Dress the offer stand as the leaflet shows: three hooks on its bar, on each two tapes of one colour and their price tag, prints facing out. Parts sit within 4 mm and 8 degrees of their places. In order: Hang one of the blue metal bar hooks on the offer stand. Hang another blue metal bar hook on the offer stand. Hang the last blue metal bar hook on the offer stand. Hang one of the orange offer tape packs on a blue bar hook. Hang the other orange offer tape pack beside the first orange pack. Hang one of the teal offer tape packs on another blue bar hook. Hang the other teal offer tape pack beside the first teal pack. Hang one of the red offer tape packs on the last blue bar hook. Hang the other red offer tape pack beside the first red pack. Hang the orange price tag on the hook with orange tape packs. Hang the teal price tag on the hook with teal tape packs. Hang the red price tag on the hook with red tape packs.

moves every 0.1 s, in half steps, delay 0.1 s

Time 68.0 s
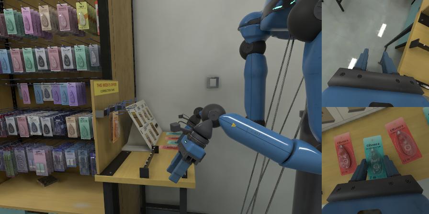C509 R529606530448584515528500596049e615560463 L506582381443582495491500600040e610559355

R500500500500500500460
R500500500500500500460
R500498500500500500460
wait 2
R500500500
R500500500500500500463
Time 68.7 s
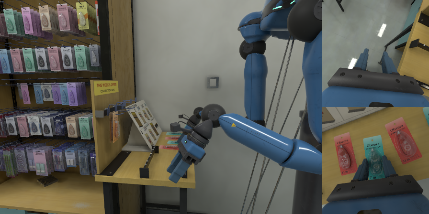C509 R529606530448584515528500596037e615560463 L506582381443582495491500600040e610559355

hold
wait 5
R500484500
R496466499502500501500
R478454498507498508500
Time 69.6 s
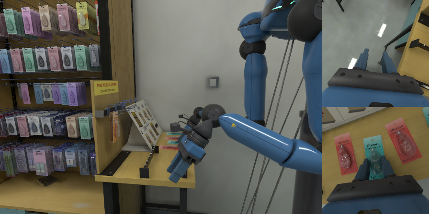C509 R529605530447584515528500596036e615560463 L506582381443582495491500600040e610559355

R460448496512494517500
R447444486516492525500
R442444477516490528500
R442446464515488530500
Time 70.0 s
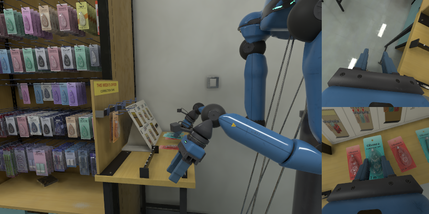C509 R521593529438576520525495597036e615560463 L506582381443582495491500600040e610559355

R446448452514488531500
R449452445512488533500
R452454442511486534500
R456456437510486533500
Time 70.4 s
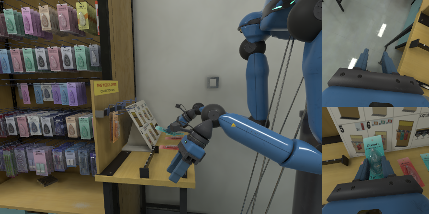C509 R508582519421557521519489598036e620560461 L506582381443582495491500600040e610559355

R458460434507488533500
R458462431507490533500
R460462428504490534500
R461462423503490535500
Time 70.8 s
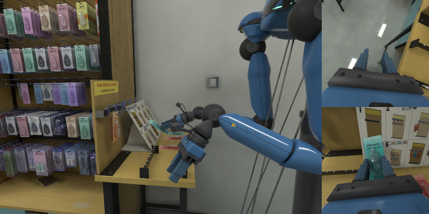C509 R500574507409537517513487598036e625559461 L506582381443582495491500600040e610559355

R462464422503490535500
R462466419500490536500
R460466418498492534500
R459466417497494533500
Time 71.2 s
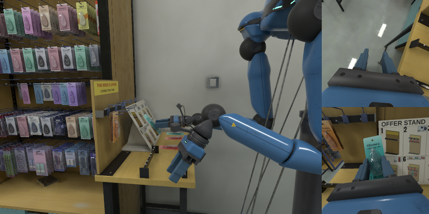C509 R490565488401508511509488599036e626559465 L506582381443582495491500600040e610559355

R459466414495494532500
R456468414492498532500
R450470418491502531500
R453478437493504525500
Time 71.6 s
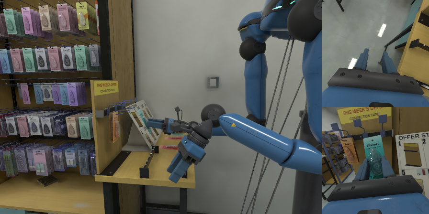C509 R480558470402483508509494599036e617560469 L506582381443582495491500600040e610559355

R460486461494506518500
R474492482497506510500
R485496496498506506500
R493498502
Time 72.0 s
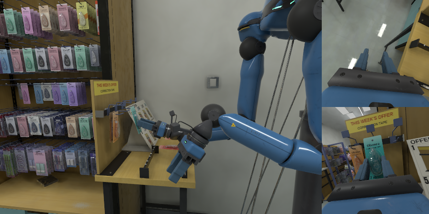C509 R471555460406470513514500599036e604560467 L506582380443582495491500600040e610559355

hold
hold
hold
hold
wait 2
